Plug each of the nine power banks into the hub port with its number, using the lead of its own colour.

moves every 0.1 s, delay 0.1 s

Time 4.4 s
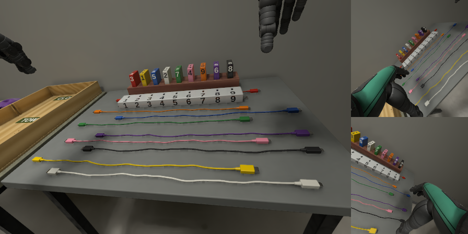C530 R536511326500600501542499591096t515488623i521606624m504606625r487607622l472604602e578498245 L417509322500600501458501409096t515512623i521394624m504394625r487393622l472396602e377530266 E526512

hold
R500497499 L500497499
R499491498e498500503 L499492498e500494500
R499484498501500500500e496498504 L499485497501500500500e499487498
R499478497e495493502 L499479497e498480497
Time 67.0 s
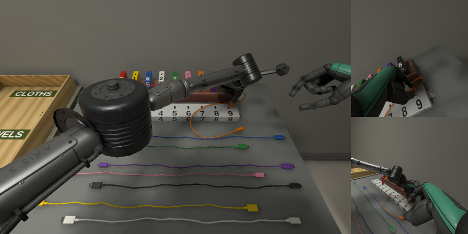C549 R577568324443582505469472591013t515527624i515567625m506544574r490540566l479539559e613574226 L557606365513599500498501400000t515464625i516441626m506456574r490459566l479461559e479547293 E500544

L499504500
L500508500
L500510500
L499512499499500500500i500501499
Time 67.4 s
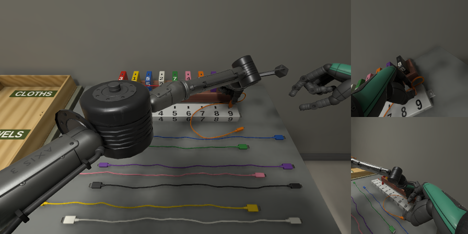C549 R577568324443582505469472591013t515527624i515567625m506544574r490540566l479539559e613574226 L558607365514599501498501400000t515464625i516441626m506456574r490459566l479461559e479547292 E500544

L498514498
L498514498t500500499
Li501505499
hold
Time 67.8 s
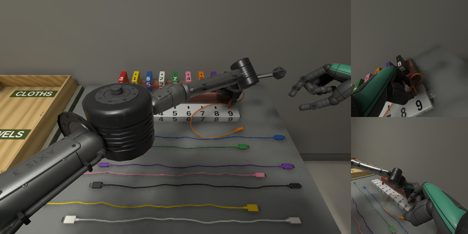C549 R577568325443582505469472591013t515527624i515567625m506544574r490540566l479539559e614574226 L557608366514599502498502400002t515464624i515439626m506456574r490459566l479461559e480548292 E500544

L501511496498500500500i501506499
hold
Li501507499
L500510496t500504500i500503499
L501507496
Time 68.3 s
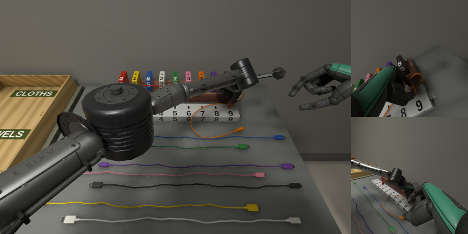C549 R577568325443582505469472591013t515527624i515567625m506544574r490540566l479539559e614574226 L557608366514599502498502400002t515465624i516439626m506456574r490459566l479461559e480548292 E500544

L501503496
L501500496
L501498497
L501498498
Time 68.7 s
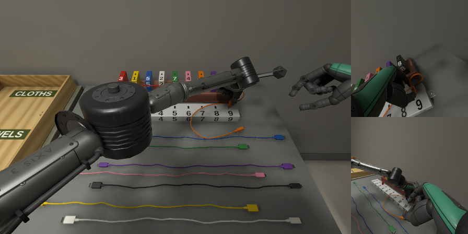C549 R577568324443582505469472591013t515527624i515567625m506544574r490540566l479539559e613574226 L557608365514599501498501400005t515468624i516440625m506456574r490459566l479461559e479548292 E500544

L500498499
Li500501500
hold
Li500499500
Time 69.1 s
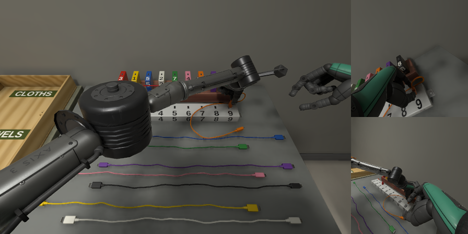C549 R577568324443582505469472591013t515527624i515567625m506544574r490540566l479539559e613574226 L557607365514599500498500400004t515468624i516441625m506456574r490459566l479461559e479548293 E500544

hold
Li499498500
hold
Li500498501
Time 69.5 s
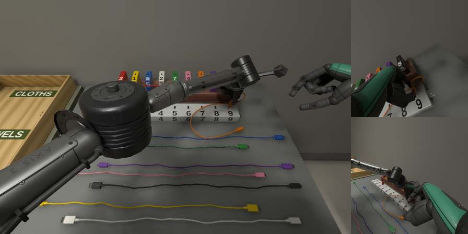C549 R577568324443582505469472591013t515527624i515567625m506544574r490540566l479539559e613574226 L557607365514599500498500400005t515468624i516440625m506456574r490459566l479461559e479548293 E500544

hold
hold
hold
hold
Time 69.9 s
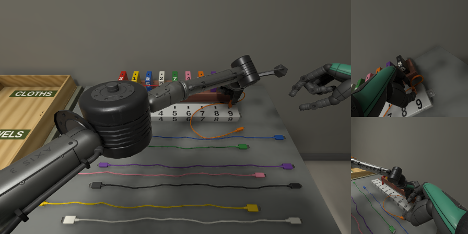C549 R577568324443582505469472591013t515527624i515567625m506544574r490540566l479539559e613574226 L557607365514599500498500400006t515468624i516439626m506456574r490459566l479461559e479548293 E500544

hold
hold
Li499500499
hold
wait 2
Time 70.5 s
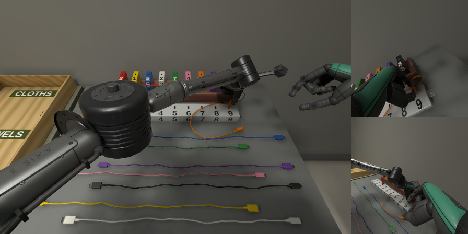C549 R577568324443582505469472591013t515527624i515567625m506544574r490540566l479539559e613574226 L557607365514599500498500400006t515468624i515439625m506456574r490459566l479461559e479548293 E500544

Lt500506500i499493500
Li499492500
hold
Li500498500
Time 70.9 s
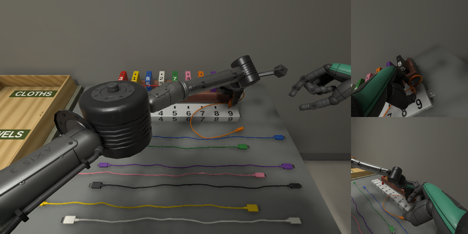C549 R577568324443582505469472591013t515527624i515567625m506544574r490540566l479539559e613574226 L557607365514599500498500400014t515473624i515433625m506456574r490459566l479461559e479548293 E500544

L500500500500500498500i500501500
L501499501500499495500
L501500502500499492500
L500502502500500491500
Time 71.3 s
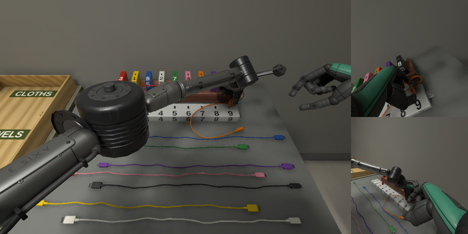C549 R577568324443582505469472591013t515527624i515567625m506544574r490540566l479539559e613574226 L558607365520598500499500400015t515474624i515433625m506456574r490459566l479461559e476549294 E500544

L499504501500500493500
L499506500
L499506499
hold
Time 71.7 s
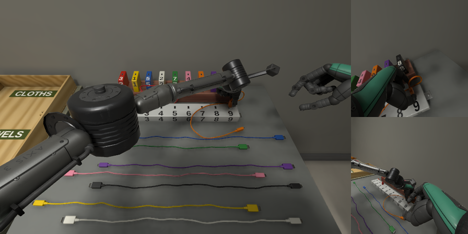C549 R577568324443582505469472591013t515527624i515567625m506544574r490540566l479539559e613574226 L558609365526597500499500400015t515474624i515433625m506456574r490459566l479461559e473551295 E500544

hold
hold
L498501500t500496500i500503500
L497502500
L497502500i500504500
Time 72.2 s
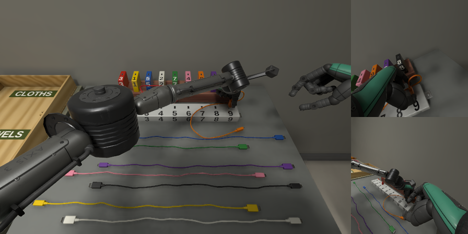C549 R577569324443582505469472591013t515527624i515567625m506544574r490540566l479539559e613574226 L557610365526597500499500400012t515472624i515434625m506456574r490459566l479461559e472551295 E500544

Lt500497500i500504500
Lt500497500
Li500504500
L499500499t500497500i500499500
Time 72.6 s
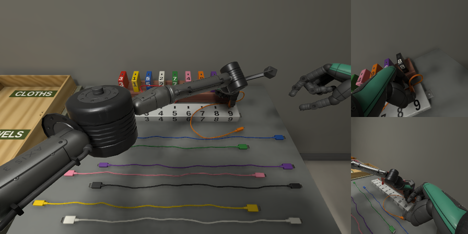C549 R577569324443582505469472591013t515527624i515567625m506544574r490540566l479539559e613574226 L557610365526597500499500400007t515469624i515437625m506456574r490459566l479461559e471551295 E500544

L499501498t500501500i500501500
L499501498t500495499i501507498m500500499r500500499l500500499
L499501498t501488497i502514496m500500497r500500497l500500497
Lt502484495i503517494
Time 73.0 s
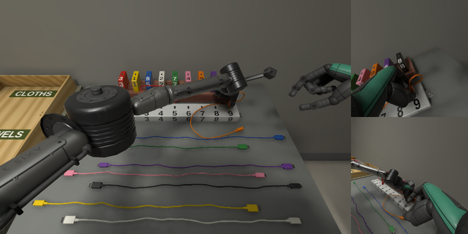C549 R577569324443582505469472591013t515527624i515567625m506544574r490540566l479539559e613574226 L556610365526597500499500400006t515468624i515438625m506456574r490459565l479461559e471552295 E500544

Lm500500497r500500497l501500497
L500500499i503517495m500500497r500500497l501499498
Lt501485495i502517494m500500497l501499498
Lm500500497r500500497l500500498
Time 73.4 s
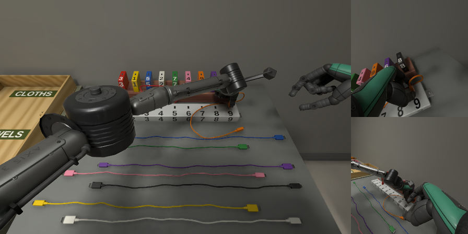C549 R577569324443582505469472591013t515527624i515567625m506544574r490540566l479539559e613574226 L556611365526597500499500400004t515466624i516439625m507456570r490459561l479460555e470552295 E500544

Lm500500497l500500498
L498500499m500500497r500499497l500500498 B500499500
L495500499 B500496500
L493500499i503516494m500500497l500499498 B500493500
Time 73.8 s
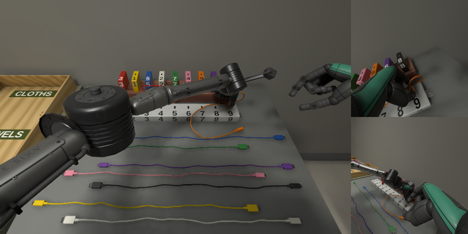C549 R577569324443582505469472591013t515527624i515567625m506544574r490540566l479539559e613574226 L556610365526597500499500400004t515466624i515439625m507456566r490459558l479460553e470552295 E500544

L491500500r499499498 B500491500
L489500499 B500489500
L487500499 B500487500
L485500500 B500485500
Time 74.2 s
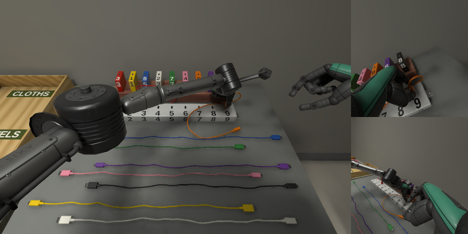C549 R577569324443582505469472591013t515527624i515567625m506544574r490540566l479539559e613574226 L552611365526597500499500400004t515467624i516439625m507456564r490458556l478459551e465553297 E500544

L485500500 B500484500
L484500499 B500484500
L485500499 B500485500
L485500500 B500486500
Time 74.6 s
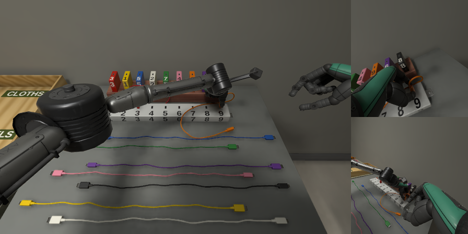C549 R577569324442582505469472591013t515527624i515567625m506544574r490540566l479539559e614574226 L545611365526597500499500400004t515467624i516439625m507456564r490458556l478459551e456554299 E500544

L486500500 B500487500
L488500499 B500488500
L491500499 B500490500
L494500499 B500493500
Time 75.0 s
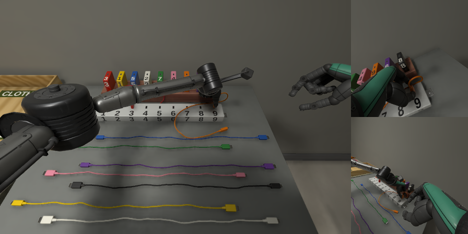C549 R577569324442582505469472591013t515527624i515567625m506544574r490540566l479539559e614574226 L540611365526597500499500400004t515467624i516439625m507456564r490458556l478459551e451554300 E500544

L496500500
hold
Lt503484495m500499499r500499500l500499500
hold
